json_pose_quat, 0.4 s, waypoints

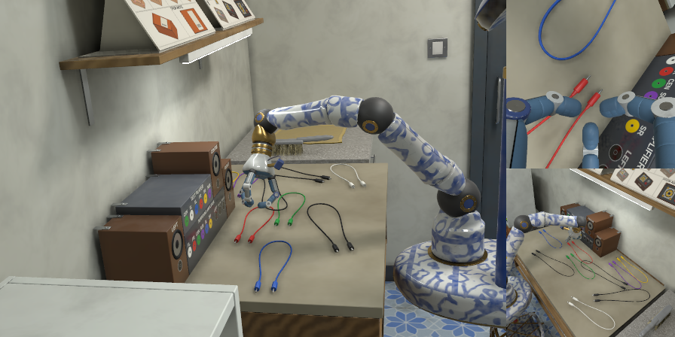R 596 171 91, 4 55 -84, 89 36 28, 23, tips 0 -20 133, 17 10 132, -17 10 132. Base. Camera 29 1586 687, 35 -89 -30, -94 -34 -8
{"arm": {"position": [0.596, 0.171, 0.091], "rotation": [0.134, -0.506, -0.814, -0.253], "gripper": 0.023, "thumb": [0.000, -0.020, 0.133], "index": [0.017, 0.010, 0.132], "middle": [-0.017, 0.010, 0.132]}, "base": [0.000, 0.000, 0.000]}

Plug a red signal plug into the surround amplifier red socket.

{"arm": {"position": [0.595, 0.173, 0.039], "rotation": [0.132, -0.507, -0.815, -0.249]}}
